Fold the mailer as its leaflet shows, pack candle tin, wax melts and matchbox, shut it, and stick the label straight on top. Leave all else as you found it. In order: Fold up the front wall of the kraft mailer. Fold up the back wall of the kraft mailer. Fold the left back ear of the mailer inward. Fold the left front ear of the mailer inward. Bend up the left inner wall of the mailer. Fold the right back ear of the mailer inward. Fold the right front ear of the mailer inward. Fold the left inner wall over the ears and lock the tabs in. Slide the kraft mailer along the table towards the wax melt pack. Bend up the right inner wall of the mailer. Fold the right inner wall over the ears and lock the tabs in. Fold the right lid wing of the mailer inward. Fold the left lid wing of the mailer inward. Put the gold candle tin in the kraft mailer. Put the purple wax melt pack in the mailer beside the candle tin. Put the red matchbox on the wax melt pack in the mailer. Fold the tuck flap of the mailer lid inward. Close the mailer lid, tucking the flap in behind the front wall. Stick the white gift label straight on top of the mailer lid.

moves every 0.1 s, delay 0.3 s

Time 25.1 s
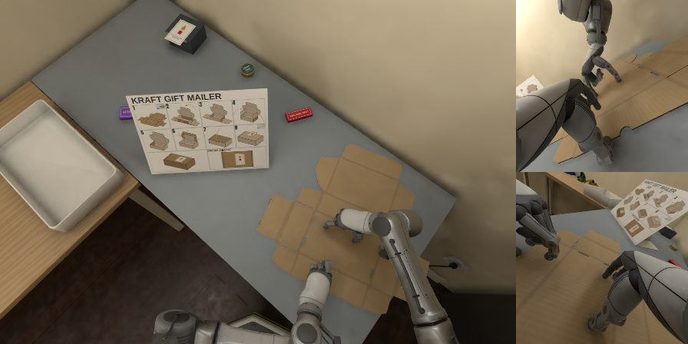C569 R564752292491598483413500550057t510500634i516599635m507547574r489543565e595684207 L545752260513593533468536412038t513489623i517418623m507453581r489456572e443721223

L503486509t504478497e502497509
L504485511t504477496
L505486512t505475496
L506487514t505475495
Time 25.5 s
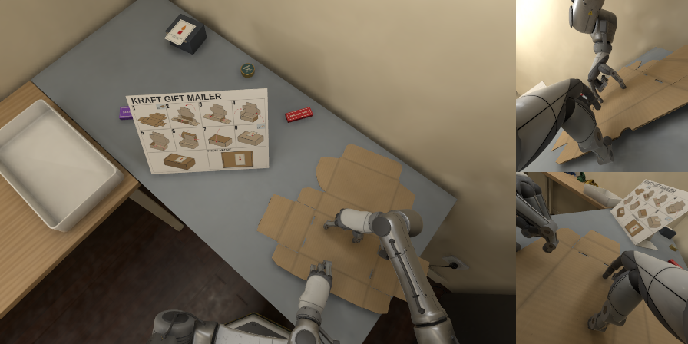C569 R564752292491598484413500550057t510500634i516599635m507547571r489545563e595684207 L545747260515590541469544416038t513489624i517418623m507453581r489456572e442721223

L507488515
L507490516t504478495
Rt501509501i502494501 L506494514t503482497
Rt501509501r500500501 L502501503500499500500t502491499
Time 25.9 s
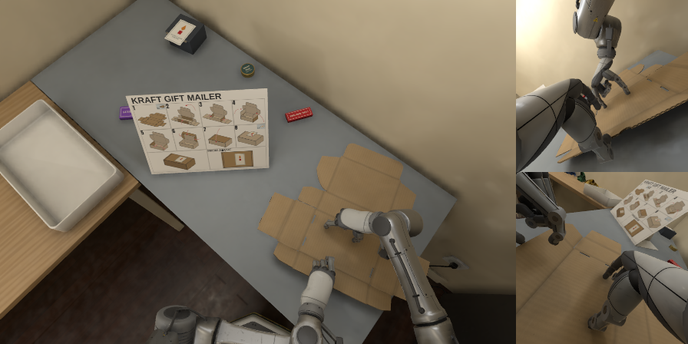C569 R564752292491598484413500550056t510501634i515598635m507548570r489545562e595684207 L546741263515590541469544416033t514485622i517418623m507453581r489456572e443720226

R499513494t500509501m500500501 L495504489498500501500t499508503
R500509495t500509501 L491507482496500502500t498513503e495503492
R500506497t501509501 L491511482494500502500t498512503e495503492
R500505498t500510501i501491501 L492514483493500502500t499507501e495504490
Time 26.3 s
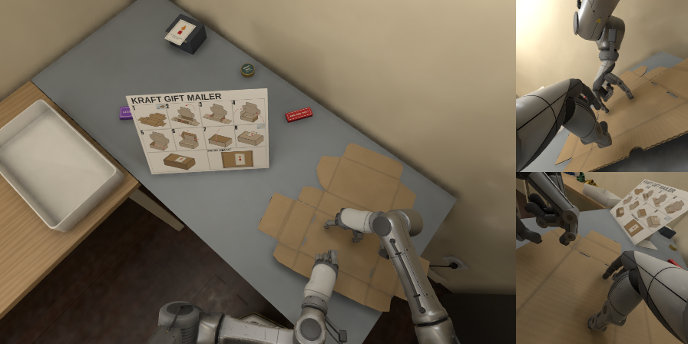C569 R564752293491598483414500550056t510501634i515598635m507548570r489545562e595685206 L547739266515590540469543415015t517467619i517418623m507453581r489456572e445719228

Rt501512500i501490500m500500499r500501499 L492514483494500502500e495504489
Rt501513500i501489500m500500498r500501498 L494509488496500502500
Rt501513500
Rt500509500i500495500m500500498
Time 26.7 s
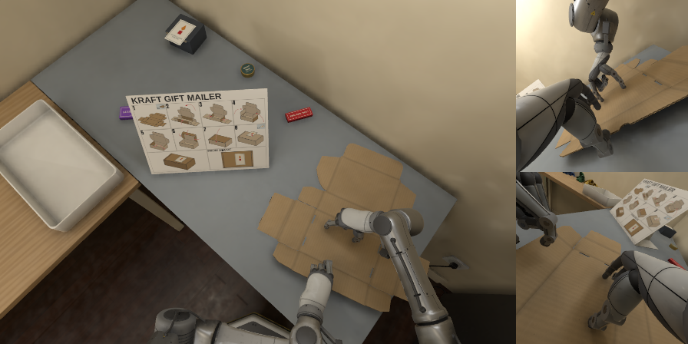C569 R564752292490598483414501550055t511502634i516597636m507548571r489545563e595684207 L544744259513594533468535412028t515480622i517418623m507453581r489456572e443721224

Rt500506500i500499500m501500500
Rt500504500i500501500m500500502r500499502 L500501501
Rt500503500i500503500m500499504r500499503 L502509506501505500500
Rt500502500m500499505r500499504 L505516511502510499500
Ri500503500m500499504r500499504 L507514516503508498500
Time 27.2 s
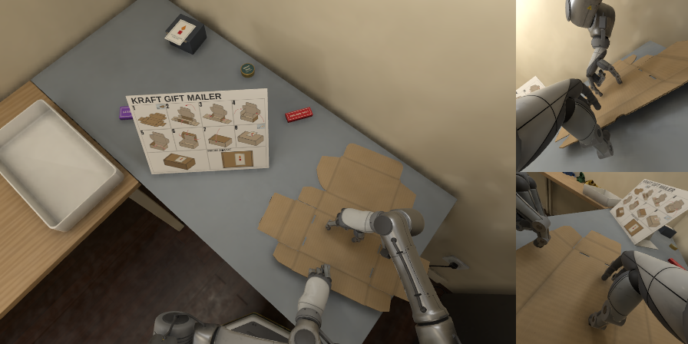C569 R564752292490598482414500550050t511504634i517593635m507548568r489546561e595684207 L543746256511595531467533411029t515481622i517418623m507453581r489456572e442721222

Rt500501500i500504500m500500504r500499504 L508504517503503498500t500499500i500501500
Rt500501501m500500503r500499503 L507493516t500497500i500503500m500500499r500500499e505495513
Rm500500503r500499502 L507486514501500499500t500498500i500501500
Rr500500502 L506483514t500499500
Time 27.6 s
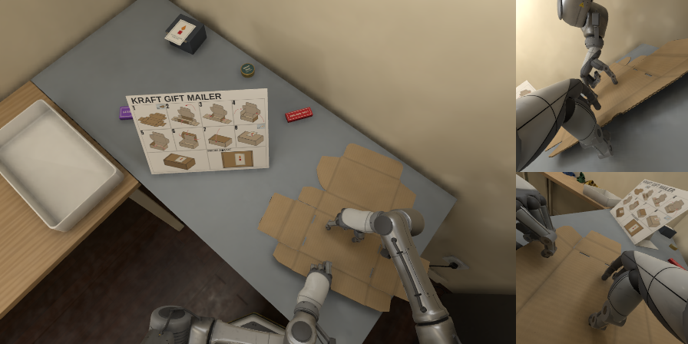C569 R564752292490598483413500550050t511504633i517593635m507547574r489545565e595684207 L545751260515594532460535415029t515481622i517418623m507453581r489456572e439720226

Rt500501500m500500502 L506483513t500496499i500503499m500500499r500500499
Ri500502500 L507485514t501491499i501507498m500500497r500500497
Rr500500501 L507488516498501501500t501490499m500500496r500500497
L508491518497500502500t501487498i501507498r500500497
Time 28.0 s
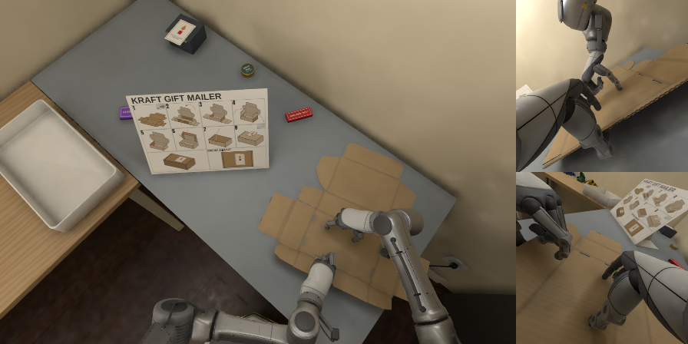C569 R564752292491598482413501550052t511503634i517596635m507547577r489544568e595684207 L547747266516593533460537416028t515481622i517420623m507453580r489456571e442718230

L508495519496500502500t500491499i500502500m500500497r500500497e512492515
L508499519496500502500t500490498i500503500m500500497r500500497e511492515
L508502518496500502500t500493499i500499501m500500497r500500497e510492512
L507504516496500502500t500491498i500501500m500500497r500499497e510494509
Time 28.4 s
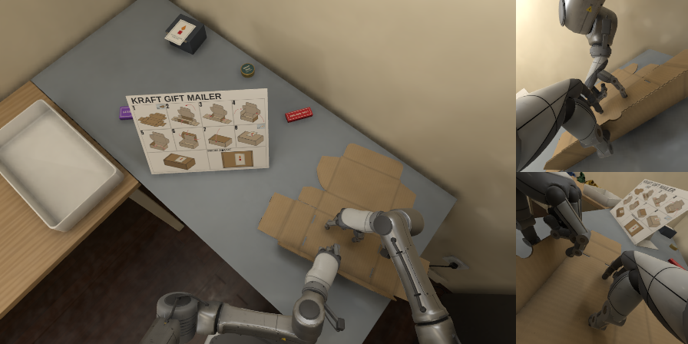C569 R564752292490598483413500550052t511503633i516596635m507547578r489544570e595684207 L550742272515594532459535416024t515480622i518426621m507453576r489456568e445717234

L506506514496500502500t500495499i500497501m500500497r500499497e509495508
L505507511t500498500i499495501m500499497r500499498
L503507508m500499500r500499500
L499502500t500499500r500500502
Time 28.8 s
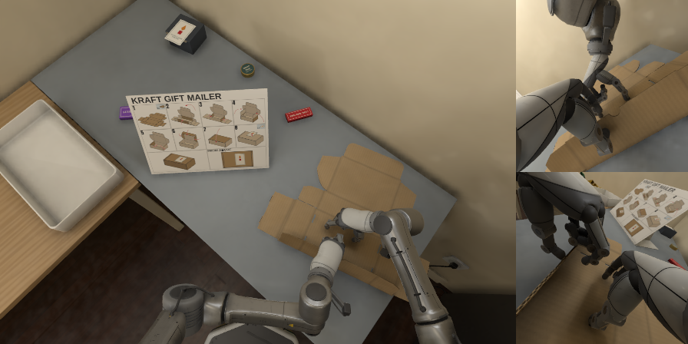C569 R564752293490598483413500550052t511503633i516596635m507547578r489544570e595684207 L553743279512596526459528414020t515477622i518428622m507453572r489456564e449714239

L495497492501500499500m500500502
L491495485502500499500t500495500i500504500m500501502
L490495481503500499500t500495500r500500501
L489497480503500499500
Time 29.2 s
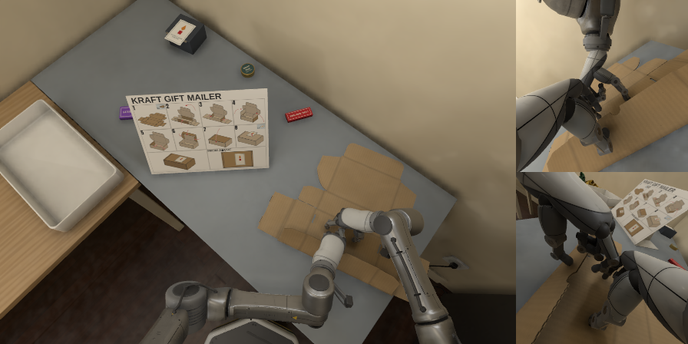C569 R564752293490598483413501550052t511503633i516597635m507547578r489544570e595684207 L555745282511597524458526413022t515476622i517424623m507452571r489455563e451713240

L489499480502500499500t500495499i500504499e489505492
L489502480501500499500t500495499e489504492
L491503481t500494499i500504499e491504492
L494503488t500494499i500504499
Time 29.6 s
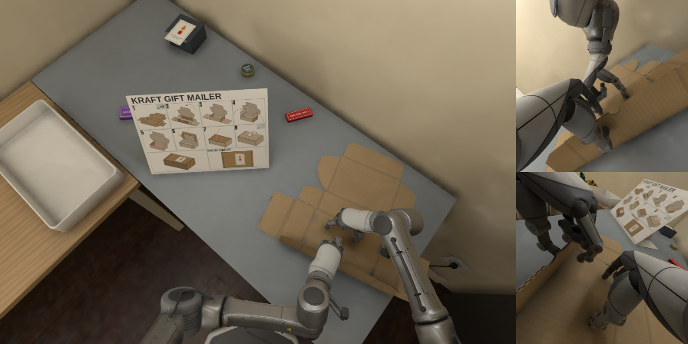C569 R564752293490598483413501550052t511503633i516597635m507547578r489544570e595684207 L551742275513596527459530414017t516473622i518427623m507453573r489455565e447716236

L497501495t500494499i501505499m500499499r500500499
Lt500494499i501505499
Lt500495500m500499498r500499498
Lt500494499i501505499m500500498r500499498
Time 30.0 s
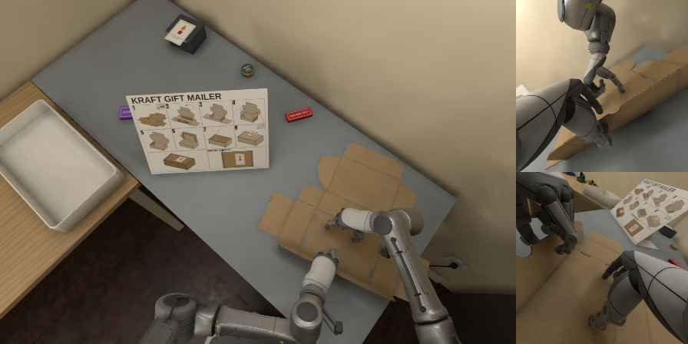C569 R564752293491598483413500550052t511504633i516597635m507547578r489544570e595684207 L548743268514595528459531414009t517467621i518432622m507453573r489455565e443717233

Lt500495498m500500498r500499498
Lt500492498i501507499m500500498
Lt500492498i500506499r500500499
Lt500493499i500505499m500499499r500500499
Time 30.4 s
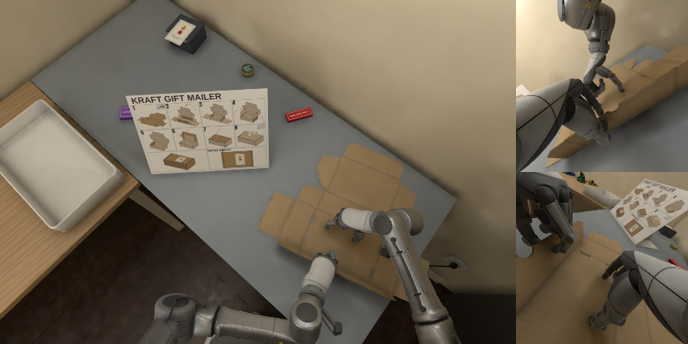C569 R564752293490598483413501550052t511503633i516597635m507547578r489544570e595684207 L547743268514595528459531414002t518462621i519437621m507452571r489454563e443717232

Lt500493498i501505498m500499499
Lt500492498i501506498
Lt500492498r500499499
Lt500492498i501506498
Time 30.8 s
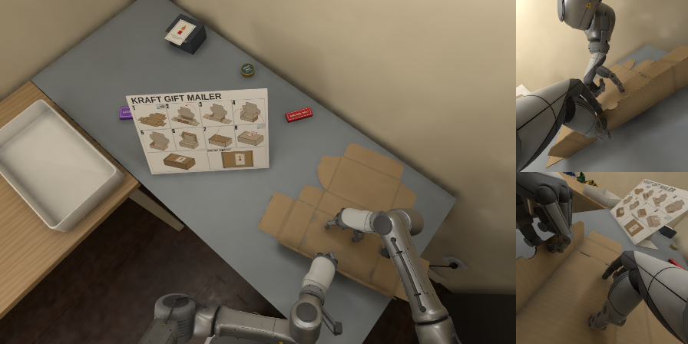C569 R564752293491598483413501550052t511503633i516597635m507547578r489544570e595684207 L547743268514595528459531414000t518458620i520442620m507451568r489454561e443717232

Lt500491497i501507497
Lt500491497i501508497
Lt500491497
R501503499 Lt500491497
R510491506502502499500 Lt500491496
R523480515506504497500 Lt500490496
R537480526509505495500t500499500i500501500m500500502r500500501 Lt501490496i502508496
R545492530511506494500 Lt500490496
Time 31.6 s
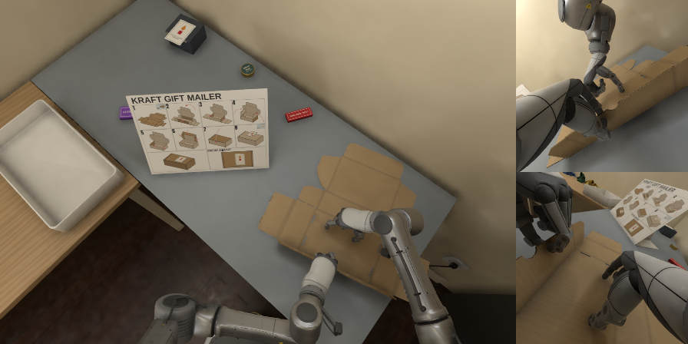C569 R565752293491598482413501550052t511504634i516597635m507547579r489544570e595684207 L547743268514595528459531414000t518458621i520443622m507451568r489453560e443717233

R538505526510505494500 Lt500490496
R526513517507504495500 Lt501490496
R512516509 Lt500490496
R503516502 L500498500t500490496
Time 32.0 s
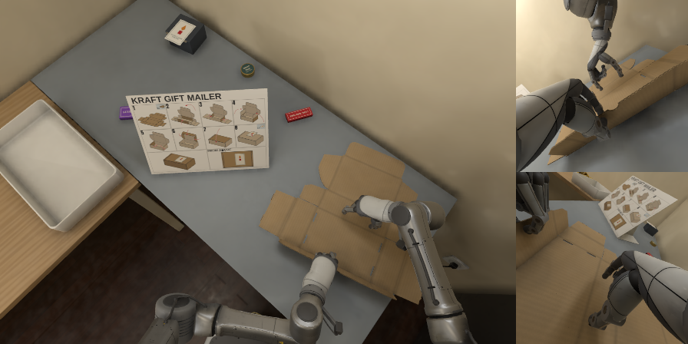C569 R578747303496600493417500556052t511504634i516598635m507547580r489544571e597679209 L548743268513595528459531414000t518457621i521443622m507451568r489453560e443717232

R499510499501500499500 L501490503498500501500t500490496
L503481507495500503500t500490496
Ri499501500 L506475512492500504500t500490496
Ri499502500 L508472515491500505500t500490496
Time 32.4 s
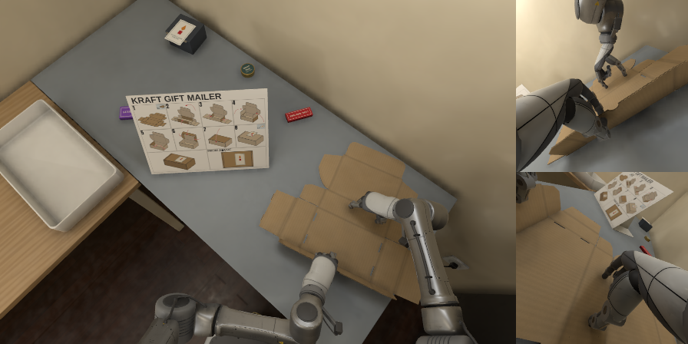C569 R585752308499600500419499558053t511503633i517597635m507547580r489544571e592677214 L547743268513595527459531414000t518457621i521443622m507451568r489453560e443717232

Rt500501501 L509471517491500504500e523486521
L509472519491501504500e523483524
L510474521491501504500e521477532
L511475522492500505500e521474534
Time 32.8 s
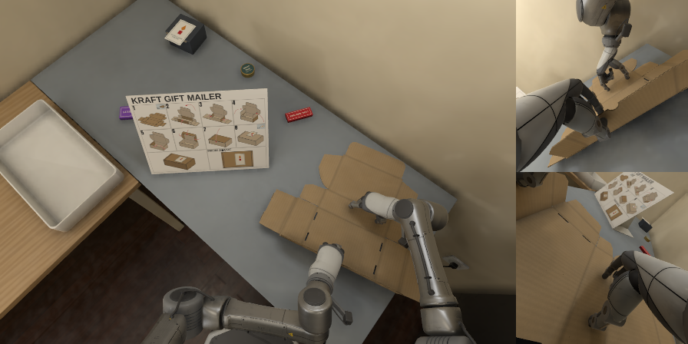C569 R585752308499600501419499558053t511503633i517598635m507547580r489544571e592677215 L550733273508598517458518411000t518458622i521443622m507451568r489453560e449715237

Ri499503500 L512477524492500505500e521471533
L513480526491500504500e518468533
Rt500501500 L513482528491500504500e518469529
Rt500501500 L512486525493500503500e518475520
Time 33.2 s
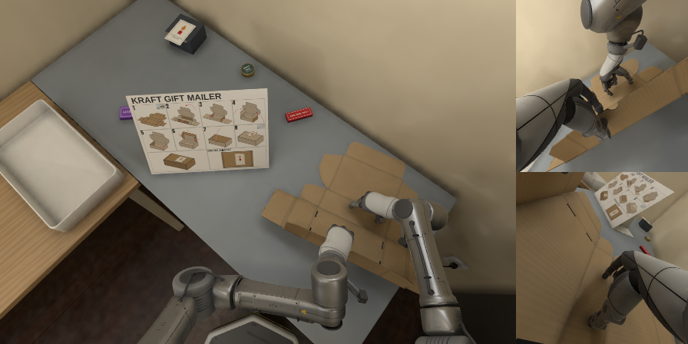C569 R585752309500600500419500558053t511503634i516597636m507547580r489544571e592677215 L553723280502600504457504410000t518458622i521442623m507451568r489453560e458706249

L503496506499500500500
Ri500503499 L493508486506500497500
L486518473510500495500i501511493
Rt500501500i500503499 L485522470511500495500e476529474
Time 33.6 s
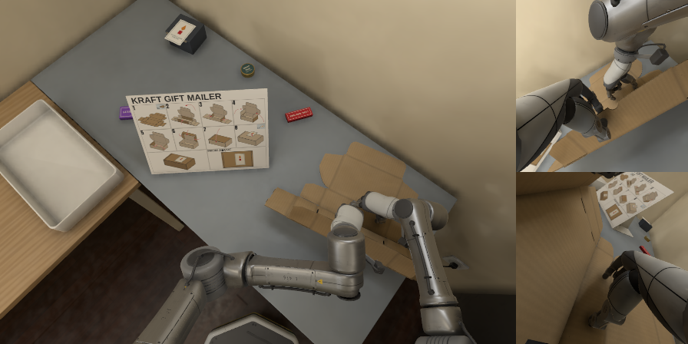C569 R585752309500600500419500558053t511503634i516598636m507547580r489544571e592677215 L558717290496600492457492410000t518459622i521441623m507451568r489453560e465695259

R499508497i500503500 L486525471510500495500e475528474
R499504497t500500499i500505500 L489525474509500495500
R499485496t499496500i500509500 L493517484506501496500
R499464491500499500500t500499500i501505500e528499482 L498509492504501498500
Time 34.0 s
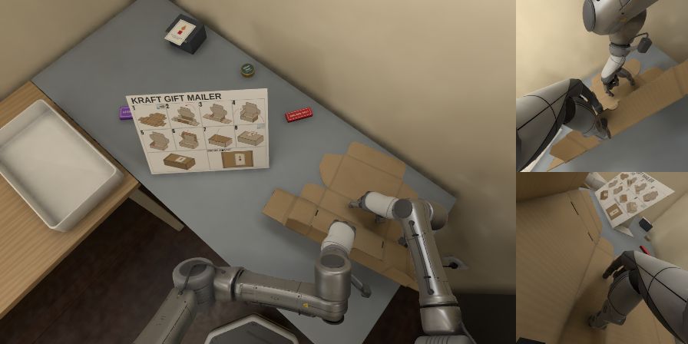C569 R585752309500600500419500559053t511503634i516598635m507547580r489544571e592676215 L553723280502600505457506410000t518458622i521442622m507451568r489453560e458702253

R498454477500497500500t499496500i500502500e539499469 L496511491504500498500
R496459460500495500500i500498500 L493517484506500497500
R495466450500494501500 L491523482508500496500
R495471452499494501500 L492525485509500496500
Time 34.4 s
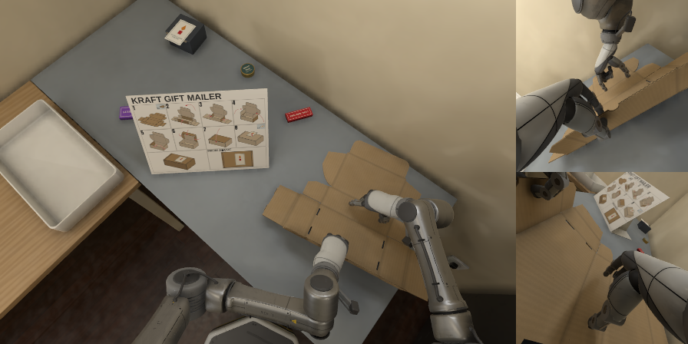C569 R585746308500600500419500558059t510501634i516606635m507547580r489544571e598677211 L551729276506599513457514411000t518457622i521443622m507451568r489453560e452708247

R497483469 L492526487510500495500e484508487
R498494488 L493523488511500494500
L493517489514500493500
L493510489516500492500t501492497i500507497
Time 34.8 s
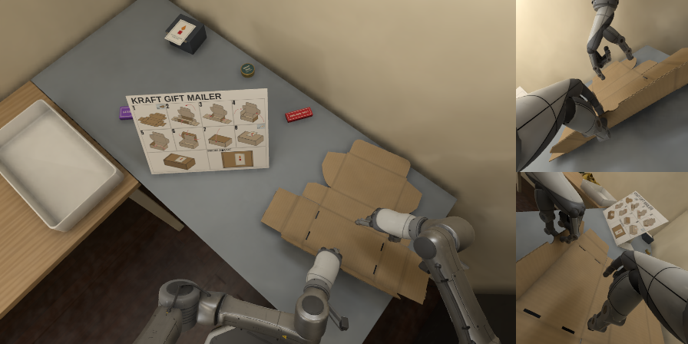C569 R584731290501600501415500552060t510499634i516604635m507547580r489544571e614679193 L549738270511597523458525413000t518457622i521443621m507451568r489453560e446713241

R499498499 L494506488515500492500t500497499i500502499
L495505490513500493500t500501500i501500500
L497504494508500496500i501499500
L499503498t500501500
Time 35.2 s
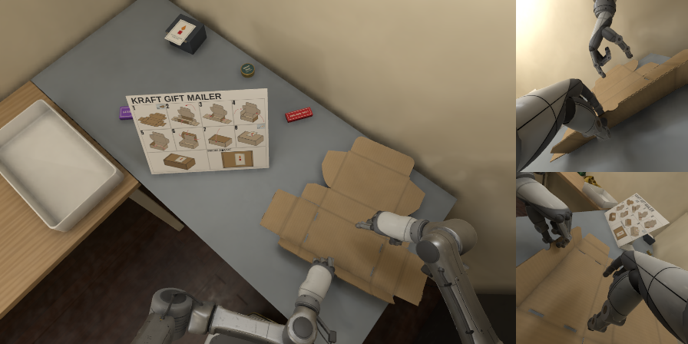C569 R584730288500600500414500551060t510499634i516604635m507547580r489544571e615679191 L546745266521588544462548421000t518457622i520443622m507451568r489453560e439716235

Lt500501500i500499500
Lt500503500i500497500
Lt499507500i499492500m500501503r500501503
Lt499507500i498491501m500502507r500503507
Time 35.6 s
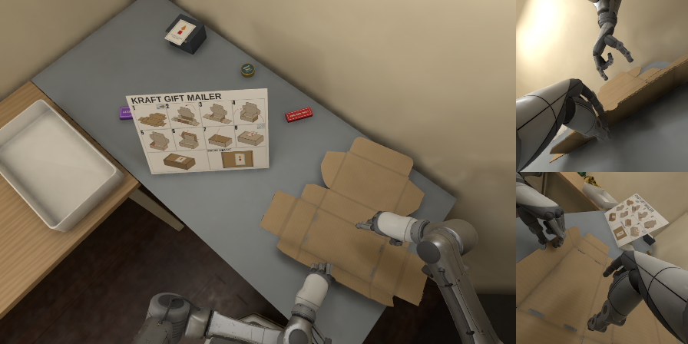C569 R584730288500600500414500551060t510499634i516604635m507547580r489544571e615679191 L546746264525582552465557426000t518459622i521442622m507451568r489453560e437717233

Li497493501m500502508r500503507
Li498497501m500501508r500502507
R498499500 L498499499i499499501
Lr500500503
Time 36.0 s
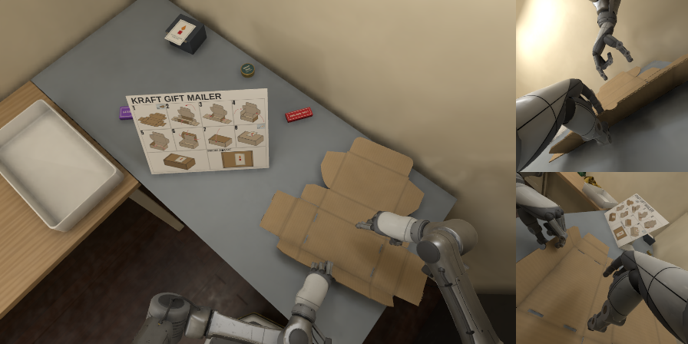C569 R584730288500600500414500551060t510499634i516604635m507547580r489544571e615679191 L546746264525582552465557426006t517466622i520433623m507453573r489455565e437717233

R498499500 Lm500499502
Lr500500501
hold
hold
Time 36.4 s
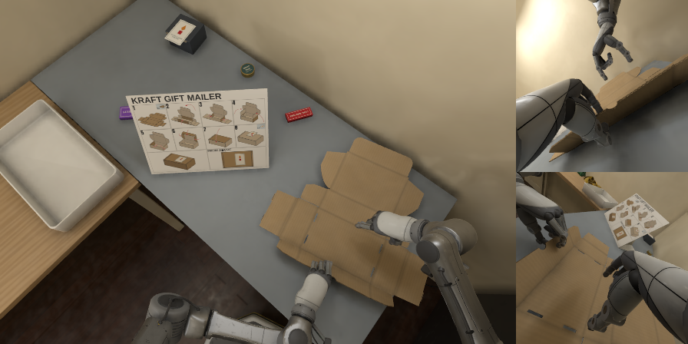C569 R584730288500600500414500551060t510499634i516604635m507547580r489544571e615679191 L546746264525582552465557426008t517467622i518431624m507454579r489457570e437717232

L496490493t499504500i499497500e498498504
L493479488t500501500i499500500
L489470491i500501500
L486466499499500500500t500502500i500499500
L483465517493501498500t499506500i499494500e483491516
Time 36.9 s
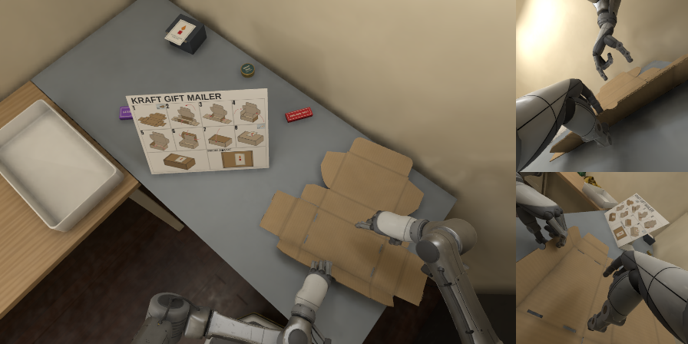C569 R584730288500600500414500551060t510499634i516604635m507547580r489544571e615679191 L546746264525582552465557426009t517467622i518431624m507453580r489457571e437717233

L480468536485500495500t499509500i499491499e476485526
L480475551478500492500t498510500i498489499e471479531
R497501498502500499500 L481482559474501490500t498511503i499489503e469475533
R487509489511500493500 L482486561472501489500t497512506i499489507e469470534
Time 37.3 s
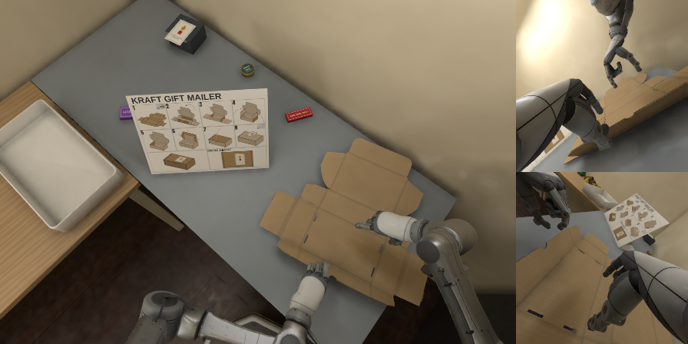C569 R584730288500600500414500551060t510499634i516604635m507547580r489544571e615679191 L540732263526584548465554424014t516471622i518428624m507453580r489457571e432716235

R476518477520500487500 L483487562471500489500t497512510i500490510e472467534
R469522470525500485500 L486489563471499488500t497511509i500494508e479466533
R467523470527499485500 L490493566472497486500t498509505i501493505e487468530
R468525472527499484500 L496499567476494484500t498509502i500489502e499477524
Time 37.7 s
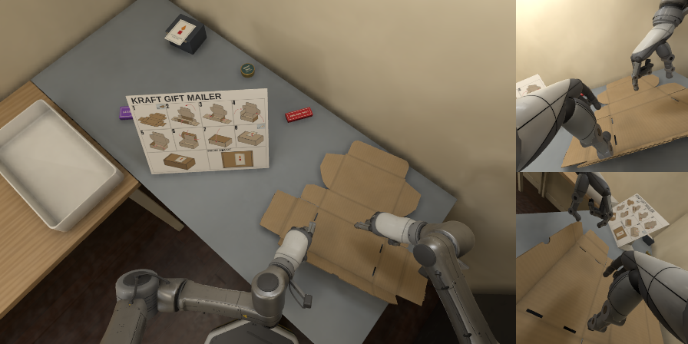C569 R582732287504600505414500551060t510499634i516604635m507547580r489544571e616681187 L533725285538591516469529409035t514484625i516413627m507453580r489457571e420706248

R470527474525500485500 L503505566480491484500t499507500
R477525480519500489500 L510512563483488484500
R487521488511500494500 L516516559487486484500
R495519495505500497500 L520520556489484484500
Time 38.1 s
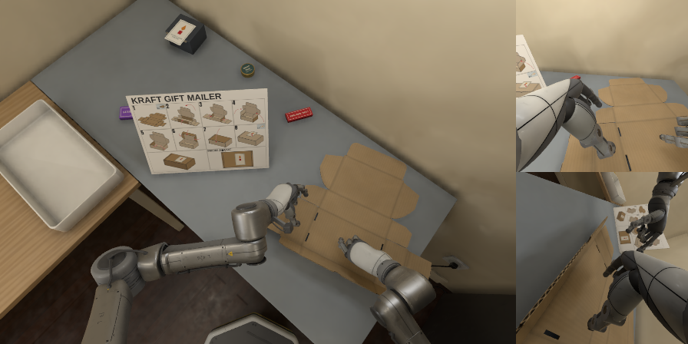C569 R571740277524589540414500551060t510499634i516604635m507547580r489544571e611699165 L530722310555582483474497403054t511497634i516402636m507453580r489457571e414693260

R499519498 L521524552491484486500
R500518499 L519528539493487489500
R500516499 L515533524496491493500
R499510498 L511535510499494497500
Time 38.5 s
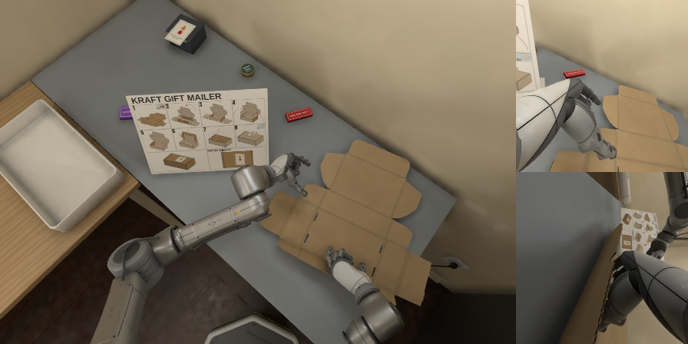C569 R565749272533577555414500551060t510499634i516604635m507547580r489544571e600710152 L536726335575562478488480403061t510501634i516396636m507453580r489457571e426693264

Ri504499501 L508534502500497500500e525503496
L505525499e515501498
Ri505500501 Le507500500
Ri506500501 L500502499
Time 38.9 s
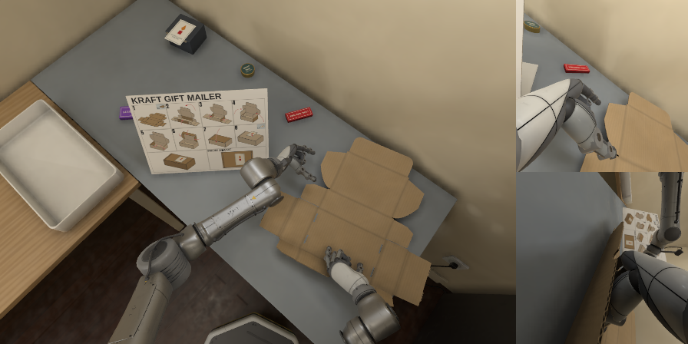C569 R565754272533576556414499551061t510499634i513604634m507547580r489544571e598712151 L543737347585550484497474403061t510502634i516396636m507453580r489457571e441695264

Ri507500502
Rt500501501
R501508499i508500501
Ri509500501 L501500499
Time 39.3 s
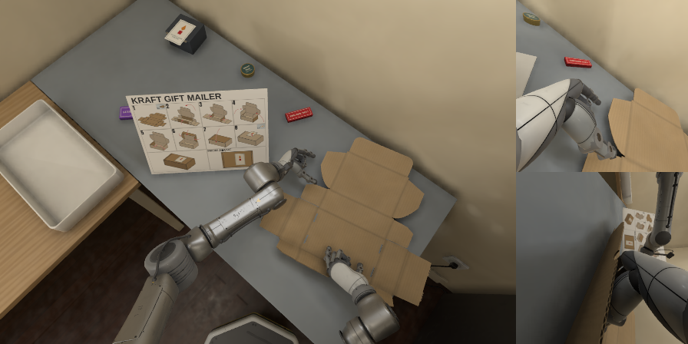C569 R565754273532576557414499551061t510498633i512603635m507547580r489544571e598712151 L544743347585551485499474403061t510502634i516396636m507453580r489457571e444695263

Rt500505501i505499501m500500499
Rt500511501i503493502m500500497r500500498 L501500500
Rt500518500i503486502m500500496r500500497 L500500500
Rt501524500i504479502r500500497
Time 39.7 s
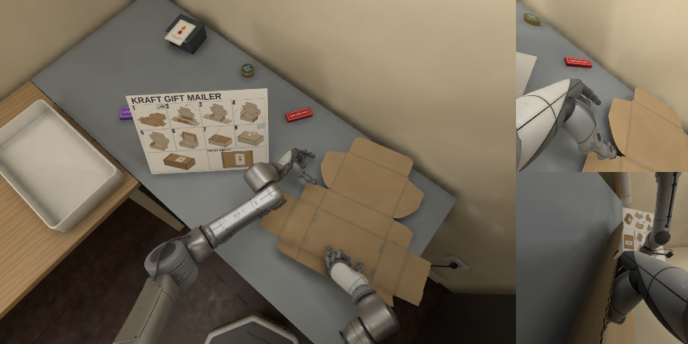C569 R565753273532576557414498551060t510498634i513603636m507547580r489544571e598712151 L544743347585551485499474403061t510502634i516396636m507453580r489457571e445695263

R501508499t501525500m500500497r500500497
Rt500519500i504482501m500500497r500500497 L505504501
Rt500510500i504490500m500500497r500500497 L514513502500502500500
Rt499504500i504495500m500500497r500501497 L520515502
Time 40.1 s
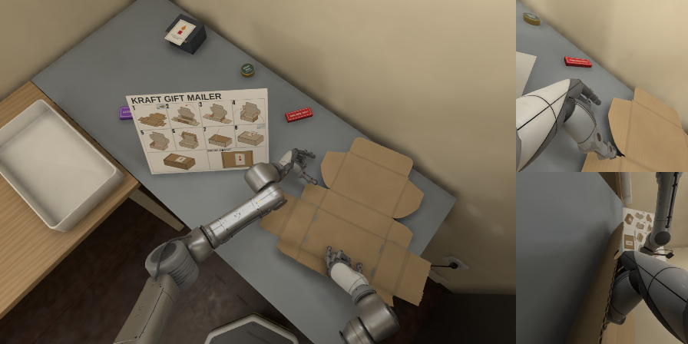C569 R565753273533576557414499551056t511502634i513601636m507547577r489544568e598712151 L545744347584551485499474403061t510502634i516396636m507453580r489457571e445695263

Rt499500500i504498500m500500497r500501497 L521510500500501500500
Rt499498500i504500500m500500497 L521504497
Rt499496500i504502501m500501498r500501499 L521500496
Rt499495500i504503501m500500501r500500501 L516492496501501501500
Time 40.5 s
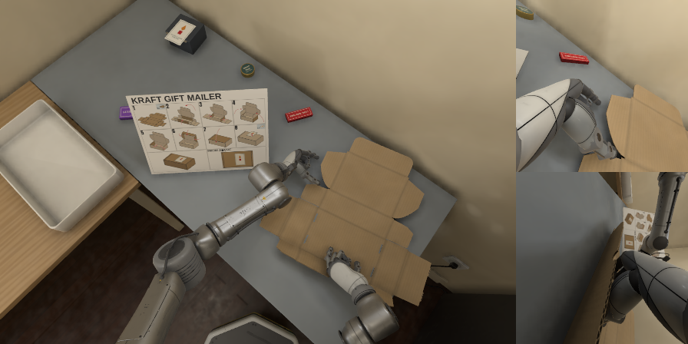C569 R564753273533575557414500551048t511507635i513596636m507547573r489544564e598712151 L549748348584551483497474403061t510502634i516396636m507453580r489457571e452693265

Ri504504500m500500503r500500503 L509479496503503500500
Rt499494499m500500504r500499504 L501469494507506500500t500499500
Rt499493499i504505499m500500504 L496463491511510499500t500494501i501505501m500500499r500500499
Rm500500503r500499503 L495459486514514497500t500487501i501512502m500500496r500500497e463491512
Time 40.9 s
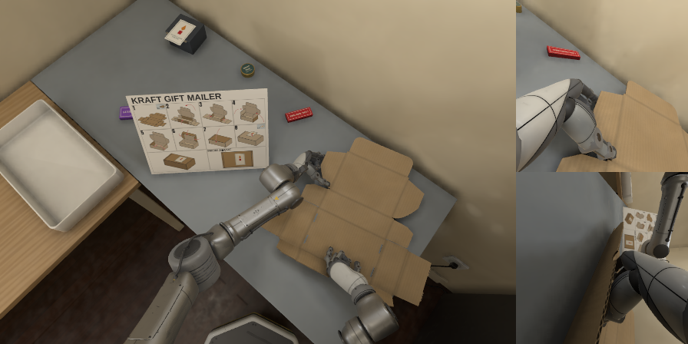C569 R564753273533575557414500551049t511507635i513596636m507548570r489545562e597712151 L557749347584551483496474403061t510502634i516396636m507453580r489457571e460691265

Ri503505500m500500503 L494456481515518496500t501479501i502521502
Rt499495500r500499502 L494455476514519496500t500480500i501520501m500500497r500500497
Rm500500502r500500502 L494454470511517496500t500483499i502518499m500500497r500500497
L495457462509514496500t498514499i500486498m500500503r500500503
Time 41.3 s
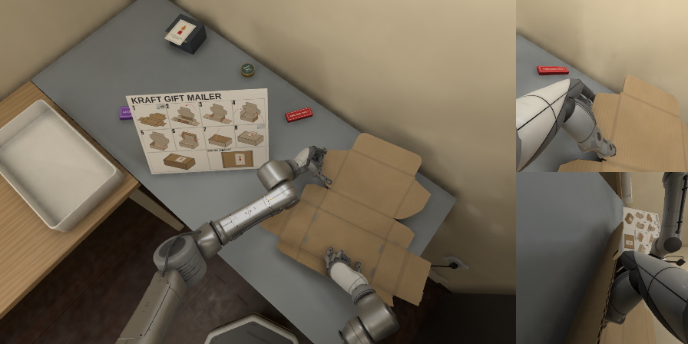C569 R565753273533576557414499551051t511505634i513597635m507547575r489544566e597712151 L557736344583553481487485402057t511498634i516398636m507453580r489456571e448691267

Rt499496499 L496459452508510496500i500479497m500500503
Rm500500501 L494465443507506496500t498516499i500480497m500500504r500500504
Ri504503500 L490472435506504496500m500500504
L485483432505502496500t500498500i501505501m500500503
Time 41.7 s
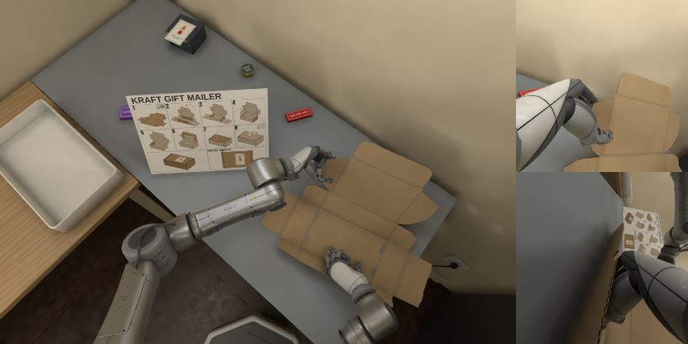C569 R565753273533576556414499551055t511502635i512599635m507547578r489544569e597712151 L553716332580553471463506407028t514479635i517417637m507453575r489457567e432686271

L481495431504502497500t500492500i502515503m500500499r500500499
L479506434t500492500m500500496r500500497
L478515440501501499500t500492500i501513501
Rr500500501 L479523446t500494500i501510500m500500497r500500497
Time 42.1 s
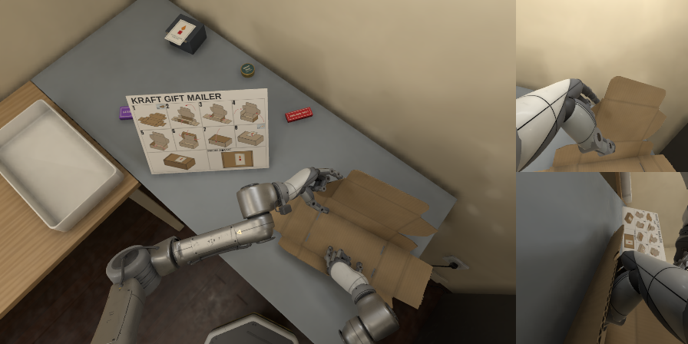C569 R565753273533576557414499552056t510501634i512600635m507547579r489544570e597712151 L548705308580553473459516410054t511494634i515395633m507453581r489457571e421698257

L480529451500501499500t500493499i501509499m500500497r500499498
L482531459500502499500t500494498i501508499m500500497r500499497e478512460
L485530467500501499500t499494498i500507499m500500497e482508466
L489526475t499495498i500507500r500499498
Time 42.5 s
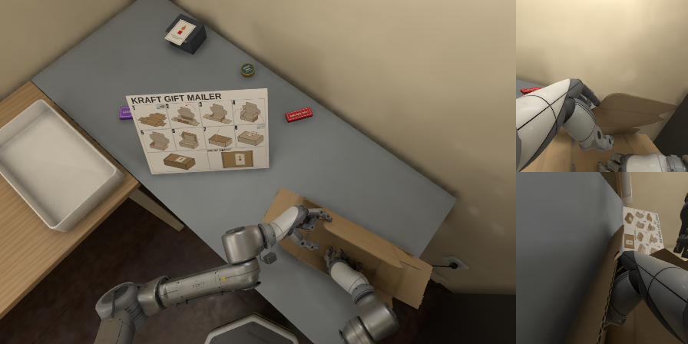C569 R565753273533576557414499551056t511501634i512600635m507547579r489544570e597712151 L539709284581553475459520411037t513485634i517410636m507453577r489457568e411711236

L492520483t499496499i500507500m500500498
L498508495t499496499i500511499r500499498
L507492510499501501500t499496499i500516499m500499498
L514477526t498505500i499508499m500500497r500499497
